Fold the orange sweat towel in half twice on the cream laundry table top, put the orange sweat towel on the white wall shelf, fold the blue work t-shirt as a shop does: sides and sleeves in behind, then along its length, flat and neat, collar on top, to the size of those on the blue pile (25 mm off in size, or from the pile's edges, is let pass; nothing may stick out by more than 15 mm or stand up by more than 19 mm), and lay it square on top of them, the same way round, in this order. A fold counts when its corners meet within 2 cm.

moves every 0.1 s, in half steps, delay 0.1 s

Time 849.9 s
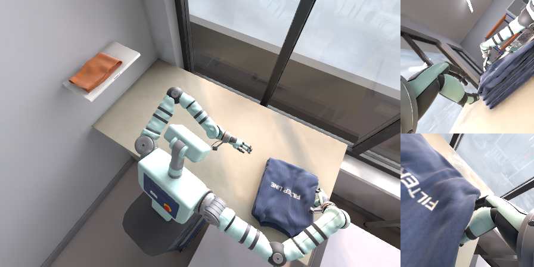C563 R634769292490599504543501590081t513493604i518587605m504587605e569746234 L553753353566567465441575531031t513483605i517439605m503439605e458712418

hold
hold
hold
R506496495t500502501i500497501m500498500
R518494491t500505501i500494501m500495500
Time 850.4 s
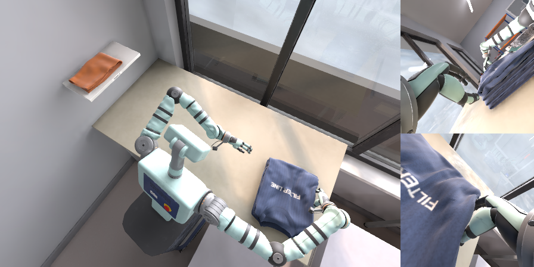C563 R634769292490599504543501591081t513492604i517587605m504587605e569746234 L553753353566567465441575531031t513483605i517439605m503439605e458712418

R523492488t500505500
R523490488499500498500t500503500i500498500m500499500
R525486488t500509501i500495501m500498500
R522480487t500501500i500499500
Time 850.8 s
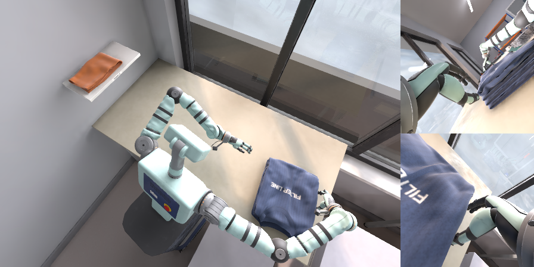C563 R640768290490599504542501591072t513497605i517581606m504583605e572744238 L553753353566567465441575530031t513483605i517439605m503439605e458712418

R519474488t500504500i500498500
R515470490498500496500t500497499i500502499
R509468491497500495500
R504466491498500492500
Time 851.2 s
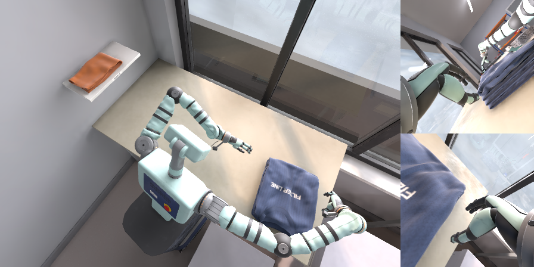C563 R645763288491600503542501591068t513500605i517580606m504581605e574739242 L553753353566567465441575530031t513483605i517439605m503439605e458712418

R503464492498500492500
R501462493496502493500
R499462494497502495500
R496464493497500495500
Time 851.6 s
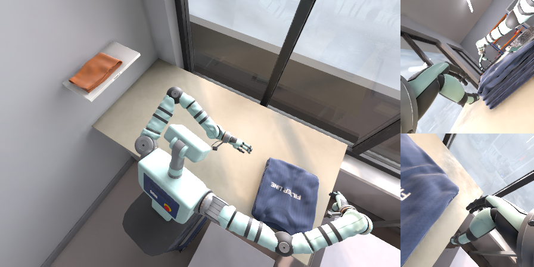C563 R647756286496600501543500590070t513498604i517581605m504581605e575735244 L553753353566567465441575531031t513483605i517439605m503439605e458712418

R495464494497500495500
R493468495497500495500
R493480495
R494492496
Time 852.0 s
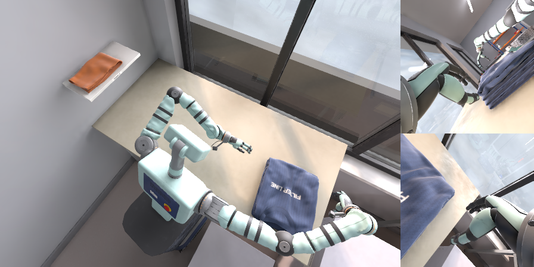C563 R647749285500600499543501590070t513498604i517581605m504581605e574731244 L553753353566567465441575530031t513483605i517439605m503439605e458712418

hold
hold
hold
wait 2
R490498498
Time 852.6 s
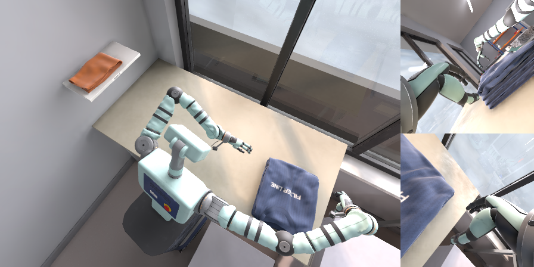C563 R647749285500600499543501590070t513498604i517581605m504581605e574731244 L553753353566567465441575531031t513483605i517439605m503439605e458712418

hold
hold
hold
R479496520t500502500i500498500
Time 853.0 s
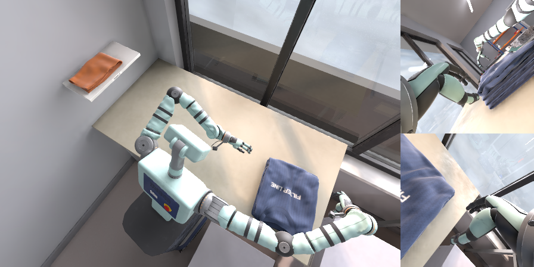C563 R647749285500600499543501590070t513498604i517581605m504581605e574731244 L553753353566567465441575531031t513483605i517439605m503439605e458712418

R462498541502500499500t500506501i500496501m500498500
R456498551t500503500i500498500
R456498551t500503500i500498500m500499500
R458502550t500508500i500495500m500497500
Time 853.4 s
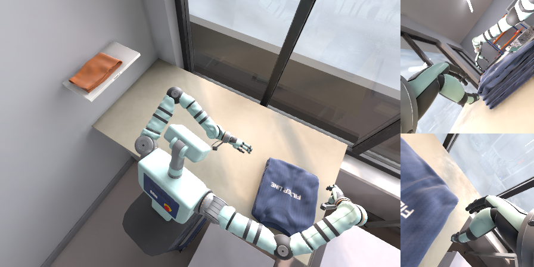C563 R640750294501600500543500590064t513502605i517578606m504579605e573733241 L553753353566567465441575531031t513483605i517439605m503439605e458712418

R460502549t500501500i500499500m500499500
R463502543t500498500m500498500
R467504537
R473506527
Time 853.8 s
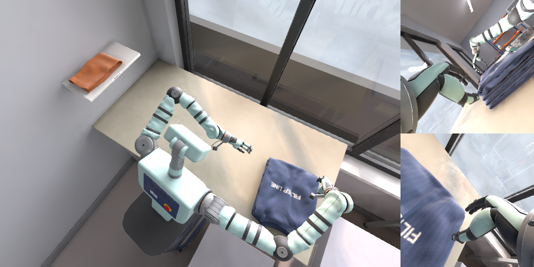C563 R633751304501600500543500590060t513504605i517576605m504577605e572735240 L553753353566567465441575531031t513483605i517439605m503439605e458712418

R480508519
R489512510
R495518503
R495530498
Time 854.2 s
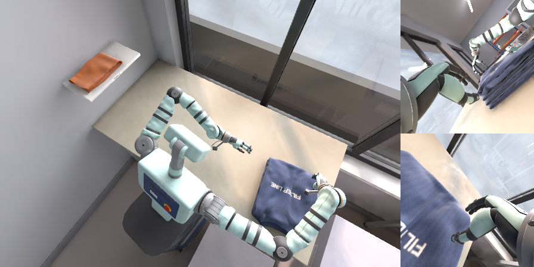C563 R630755308500600500543500590061t513503605i517576605m504577605e572737239 L553753353566567465441575531031t513483605i517439605m503439605e458712418

R495540498
R495544498
R496540500
R496522500
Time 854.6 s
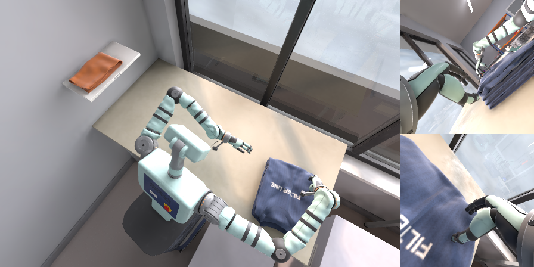C563 R630764308500600500543500590061t513503605i517576605m504577605e572742238 L553753353566567465441575531031t513483605i517439605m503439605e458712418

hold
R496498497
Rt500499500
R497498499
R497498499m499500500
R499500498501500502500
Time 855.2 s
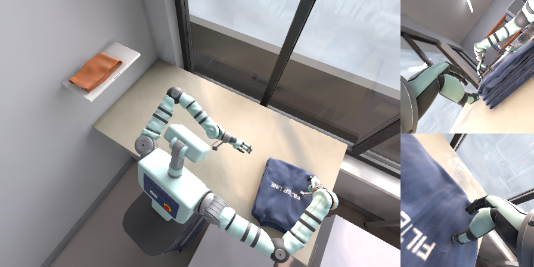C563 R630766308500600500543500590062t513502605i517576605m504577605e571744237 L553753353566567465441575530031t513483605i517439605m503439605e458712418

R499502498
Ri501501500
hold
R497500499
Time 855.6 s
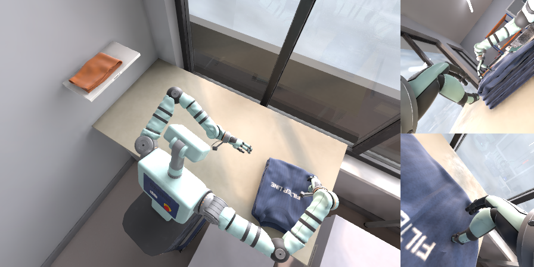C563 R630766308499600501543500590062t513502605i518576605m503577605e572744238 L553753353566567465441575531031t513483605i517439605m503439605e458712418

hold
R497500499
hold
R497502499t500500499
hold
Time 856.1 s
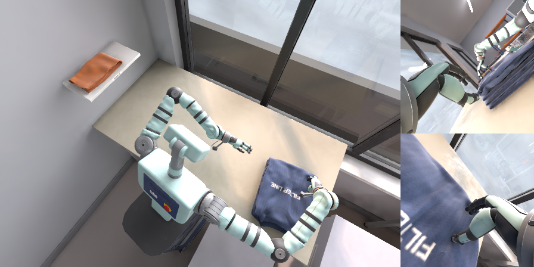C563 R630767308499600501543500590062t513502605i518576606m503577605e572744238 L553753353566567465441575531031t513483605i517439605m503439605e458712418

Rm500500501
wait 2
Ri500501499
Rt501501501
R496498497
R496488497
R496476497
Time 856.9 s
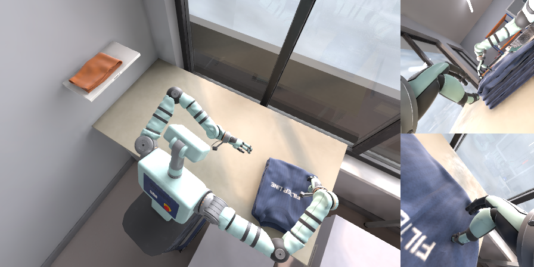C563 R630767308500600501543500590062t513502604i518577605m503577606e572744238 L553753353566567465441575530031t513483605i517439605m503439605e458712418

R498468496499498498500i500500501
R499464494m500500499
R498464487
R500466482t499500500
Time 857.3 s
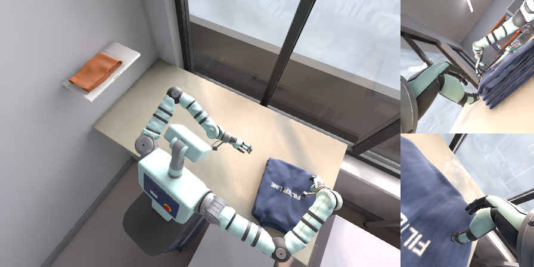C563 R631760307500600500542500591062t513502605i518577605m503577605e572741238 L553753353566567465441575531031t513483605i517439605m503439605e458712418

R504472476
R506474472
R507478470
R508482471
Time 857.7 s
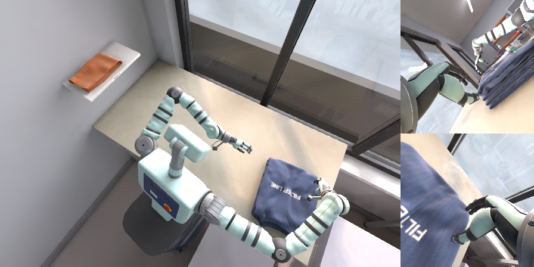C563 R633755302500600501542499591062t512502605i518577606m503577605e572739238 L553753353566567465441575531031t513483605i517439605m503439605e458712418

R504490480
hold
hold
hold
hold
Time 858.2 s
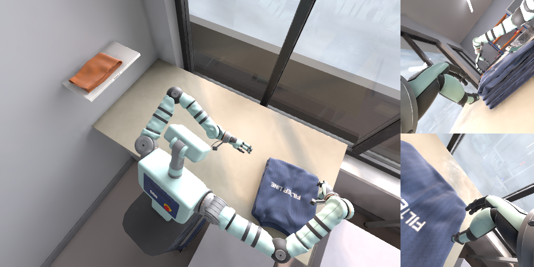C563 R634754298500600500542500591062t512502605i518577606m503577605e571739238 L553753353566567465441575530031t513483605i517439605m503439605e458712418

hold
R497494499
hold
hold
R490504494
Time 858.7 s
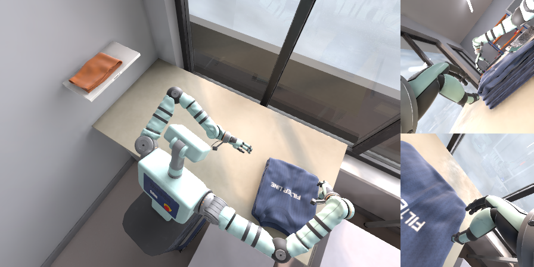C563 R634754298500600500542500591062t512502605i518577606m503577605e572739238 L553753353566567465441575531031t513483605i517439605m503439605e458712418

R487512488498502501500
R487516487
R487516488
R492520493
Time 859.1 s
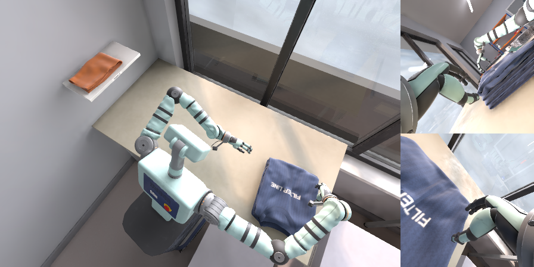C563 R632757296500600499543501590062t512502605i518577606m503577605e571742236 L553753353566567465441575531031t513483605i517439605m503439605e458712418

R494522496
R495524498
R496522500
R497520499
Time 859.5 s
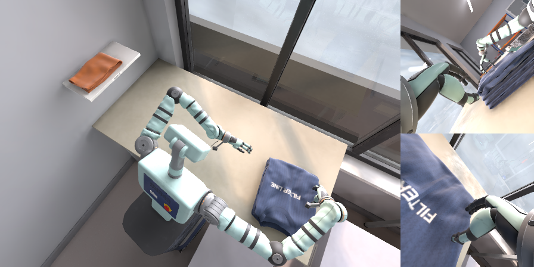C563 R632763296500600499543501590062t512502605i518577606m503577605e569746235 L553753353566567465441575530031t513483605i517439605m503439605e458712418

R497518499
R496510500
hold
hold
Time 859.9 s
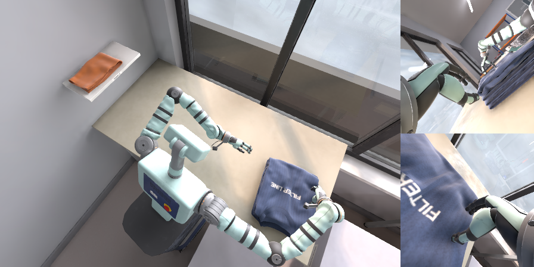C563 R632766296500600500543501590062t512502605i518577606m503576605e569749234 L553753353566567465441575531031t513483605i517439605m503439605e458712418

R497498499i500499500m500500501
R499500498t501499500
R498500496502500499500
R496500497
R497500499m500501500
R497500499
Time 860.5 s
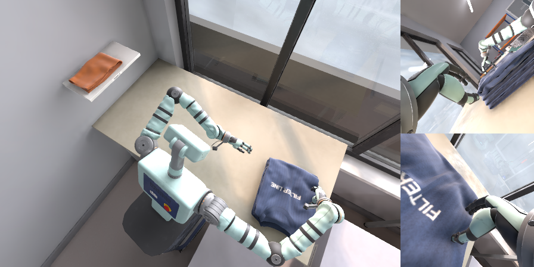C563 R632767295500600501543500590062t513502605i518577606m503576606e569750234 L553753353566567465441575530031t513483605i517439605m503439605e458712418

R497502499
hold
Rt500499500i499500500
hold
R497502499i499499500m500501500
Ri500499499
R497502499
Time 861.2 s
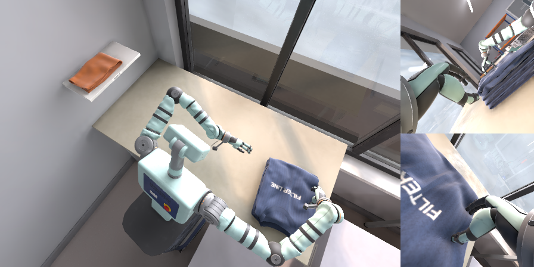C563 R632767295500600501543499590062t513502605i517577605m503576605e569750234 L553753353566567465441575530031t513483605i517439605m503439605e458712418

Rm501502500
R497502499
hold
Ri500499501m500502500
R497502499t499500500
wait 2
R496488497m499501500 L498498501
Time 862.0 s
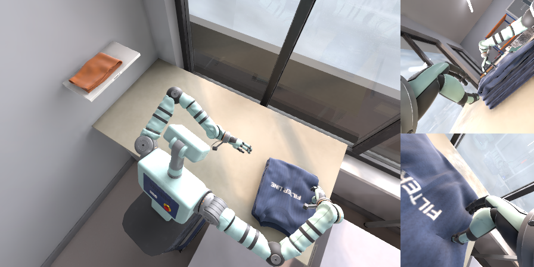C563 R632767295500600501543499590062t512502605i518577605m504577605e569750234 L553753353566567465441575531031t513483605i517439605m503439605e458712418

R496474497498500501500
R496464497
R495456498497500499500
R490452498t501500500i500501500m500499500
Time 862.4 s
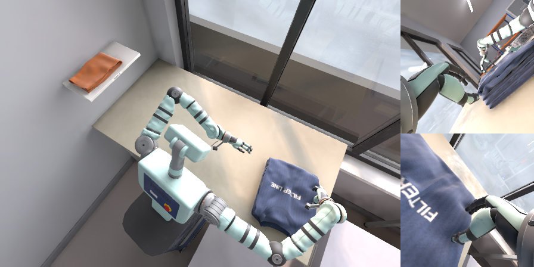C563 R632762295500600500543500590062t512502605i518576605m503578605e569747234 L553754353566567465441575530031t513483605i517439605m503439605e458712418

R486452498
R483456497
R481460498
R479462499
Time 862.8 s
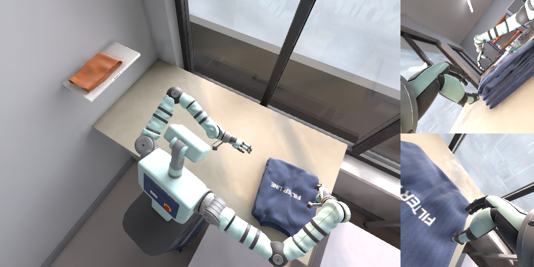C563 R630753295500600499543501590062t513502605i518577605m503577605e569742234 L553753353566567465441575531031t513483605i517439605m503439605e458712418

R479466499
R486478498
hold
hold
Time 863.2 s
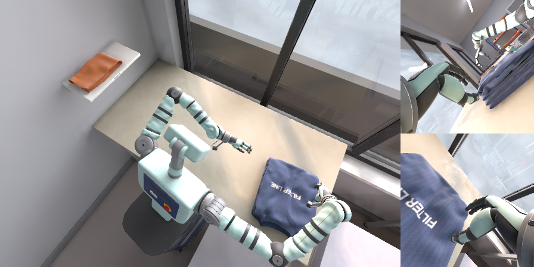C563 R627748294500600499543501590062t513502605i518577605m503577605e569740234 L553753353566567465441575531031t513483605i517439605m503439605e458712418

hold
R479496506t500497500i500503500m500503500
R458494514500498500500t500496500i500504500m500504500
R445492519
R436490523501496502500
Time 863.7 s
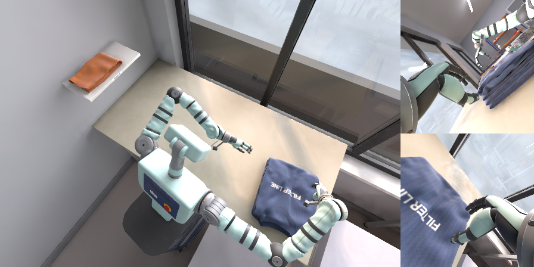C563 R623748296500600499542501591067t513499605i518579605m503579605e568741233 L553753353566567465441575531031t513483605i517439605m503439605e458712418

R429490524
R426492526501496502500
R424492527
R424490527501498502500
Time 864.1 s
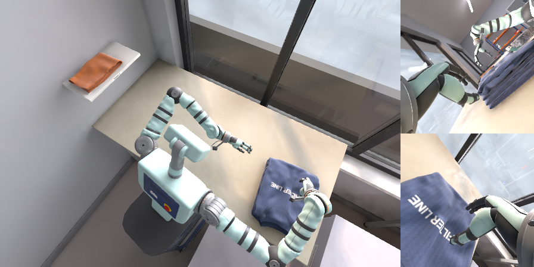C563 R608746301500600499540500592070t513498605i518581605m503581605e566743230 L553753353566567465441575531031t513483605i517439605m503439605e458712418

R428492527501496502500
R434492524
R443492520
R453492517501498502500
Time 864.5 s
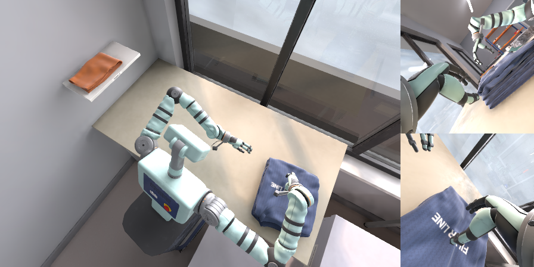C563 R591745308500600500539500592070t513498605i518581605m503581605e565742229 L553753353566567465441575531031t513483605i517439605m503439605e458712418

R471494510
hold
hold
hold
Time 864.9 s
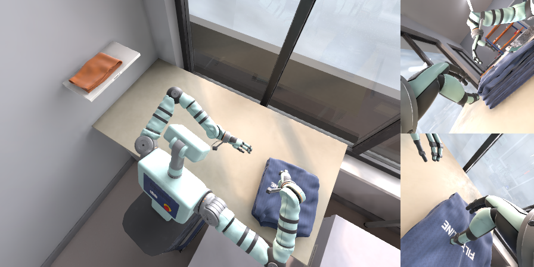C563 R587745309500600500538500593070t513498605i518581605m503581605e565742229 L553753353566567465441575531031t513483605i517439605m503439605e458712418

hold
hold
R498496501
hold
hold
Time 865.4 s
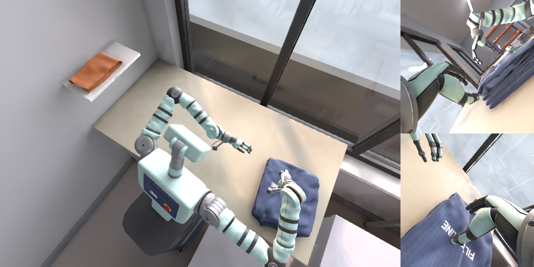C563 R587745310499600500538500593070t513498605i518581605m503581605e565742229 L553753353566567465441575531031t513483605i517439605m503439605e458712418

hold
R490504512499498498500t500494500i500506500m500506500
R481512525t500492499i500507499m500508500
R478518529500498500500t500494499i500505499
R480524528502496499500
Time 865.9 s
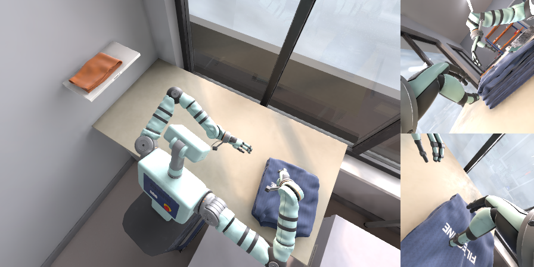C563 R585746312500600499537501593081t513493604i518587605m503586605e566741229 L553753353566567465441575531031t513483605i517439605m503439605e458712418

R483528524
R487530520500498500500
R491532513500498500500
R496532509
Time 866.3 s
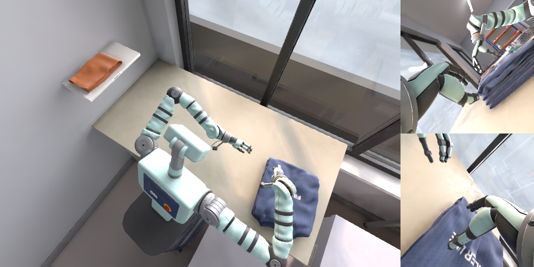C563 R582753318500600499535500594081t513490604i518586605m503588605e566741230 L553753353566567465441575531031t513483605i517439605m503439605e458712418

R500534504e499520503
R501534502e500526500
R499532503e499522498
R498530501e497514499
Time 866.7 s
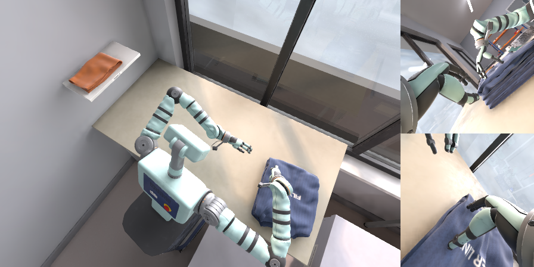C563 R583762319500600500535500594081t513490604i518586605m503588605e566745230 L553753353566567465441575531031t513483605i517439605m503439605e458712418

R499516498
R497502499
Ri500503499
hold
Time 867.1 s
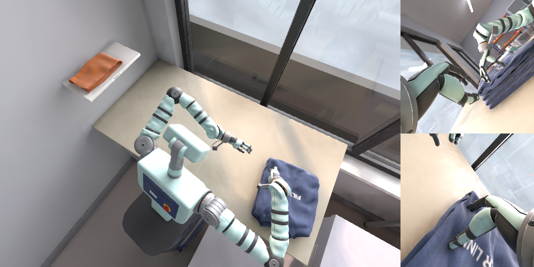C563 R583766320500600500535500594081t513490604i518586605m503588605e565748229 L553753353566567465441575531031t513483605i517439605m503439605e458712418

Ri500504499m501500500
R497498499
R499500498500498500500
R499500498i500499500
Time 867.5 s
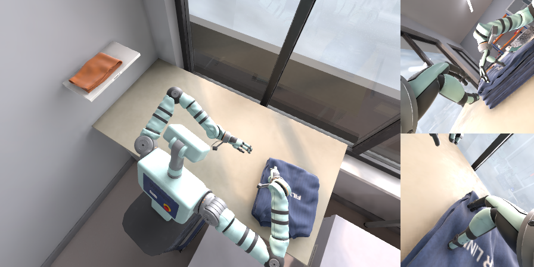C563 R583766320500600500535500594081t513490603i518589604m504588605e565748229 L553753353566567465441575530031t513483605i517439605m503439605e458712418

R497500499
R497500499m500501500
R499500498
R501500497
